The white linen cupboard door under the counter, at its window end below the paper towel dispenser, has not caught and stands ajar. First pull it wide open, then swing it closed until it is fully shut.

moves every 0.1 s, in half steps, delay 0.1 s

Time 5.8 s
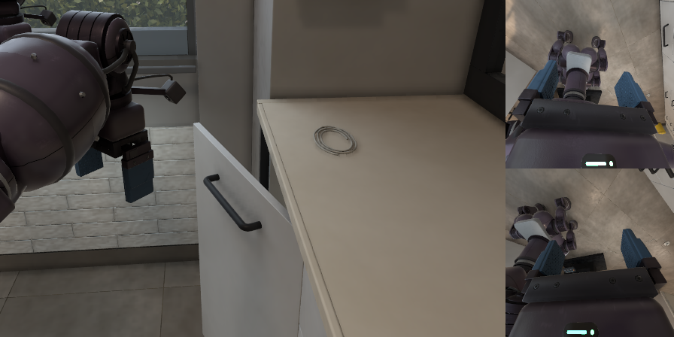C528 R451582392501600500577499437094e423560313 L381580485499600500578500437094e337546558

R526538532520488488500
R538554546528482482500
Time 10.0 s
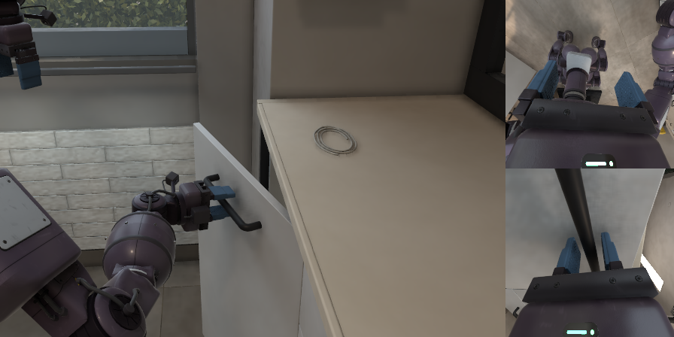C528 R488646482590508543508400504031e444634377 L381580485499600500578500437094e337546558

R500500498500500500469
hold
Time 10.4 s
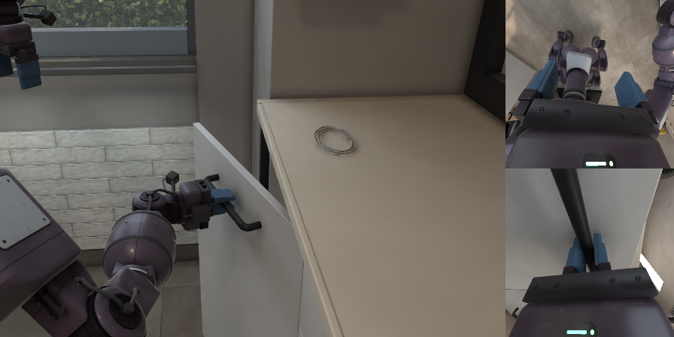C528 R488645482590508543507400504016e444634377 L381580485499600500578500437094e337546558

hold
hold
R488502492500494502500
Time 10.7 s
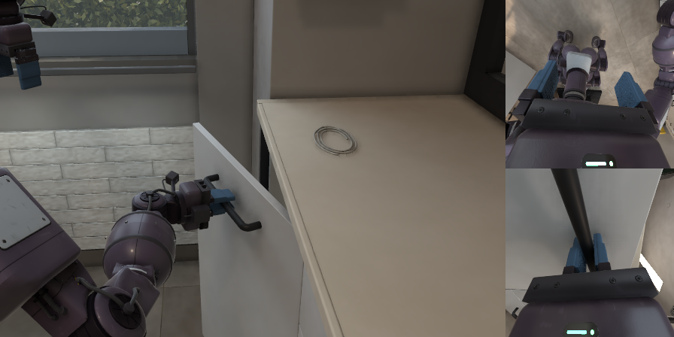C528 R488645482590508543507400504016e444634377 L381580485499600500578500437094e337546558

R472500482502486502500
R452500466502476502500
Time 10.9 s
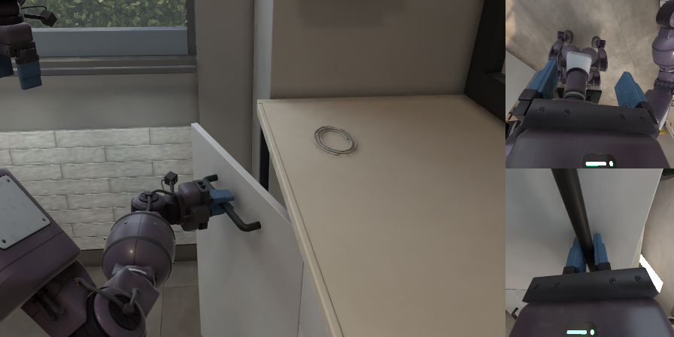C528 R486645482589508545507400504016e444634376 L381580486499600499578500437094e337546558

R440500454502468502500
R436500442502466502500e501446408
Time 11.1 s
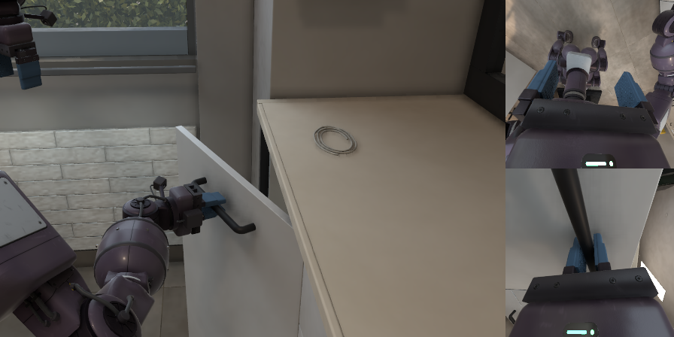C528 R482645479586508551507400505016e444632370 L381580486499600499578500437094e337546558

R438500436502464500500
R446498432502466500500
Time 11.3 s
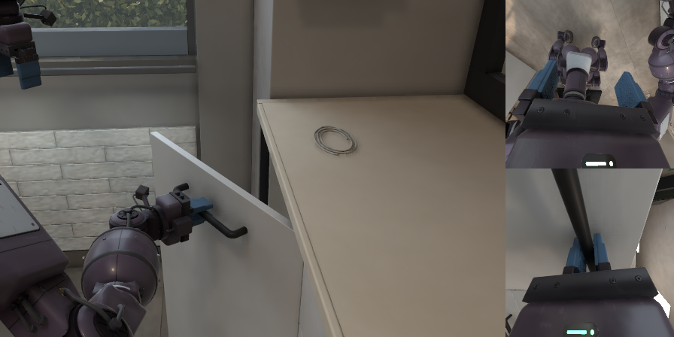C528 R473645473576509564506400506016e444627361 L381580486499600500578500437094e337546558

R452498428502466500500
R458498422502466500500e490416414
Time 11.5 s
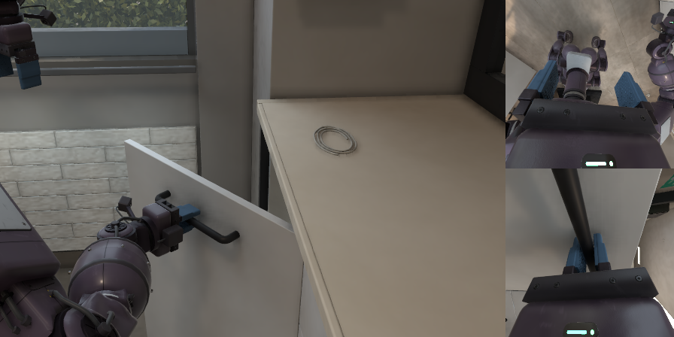C528 R467645466567509574505400507016e444620351 L381580486499600500578500437094e337546558

R462496418502468500500e488410420
R470496414502468500500e486406428
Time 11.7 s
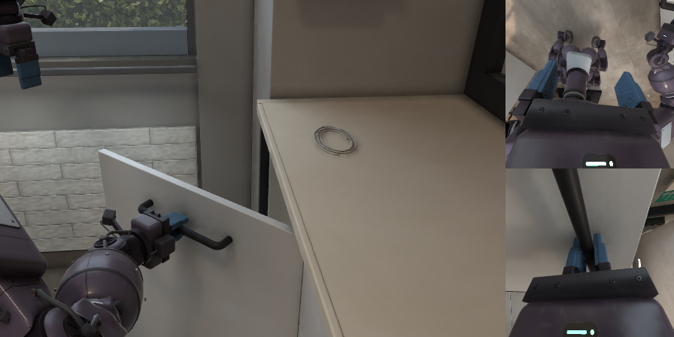C528 R461645459555509583504400508016e443612342 L381580486499600500578500437094e337546558

R478496414502470500500e490404440
R485496412502470500500e500396456
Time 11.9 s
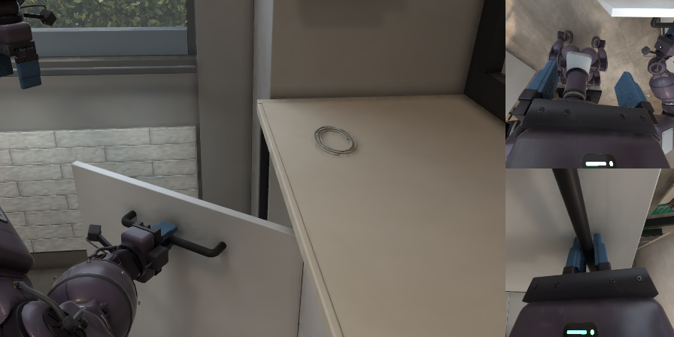C528 R457645452546509588504400508016e441602335 L381580486499600500578500437094e337546558

R491496412502472500500e514390478
R500496418502474500500e526390498
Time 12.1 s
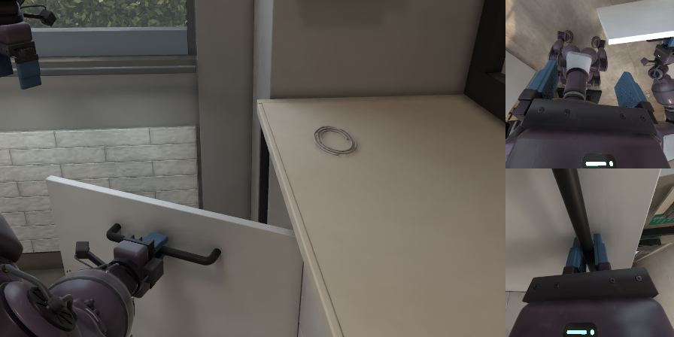C528 R452646441531510595503400509016e441591330 L381580486499600500578500437094e337546558

R504496428504476500500e534404518
R510496448504482500500e526434520
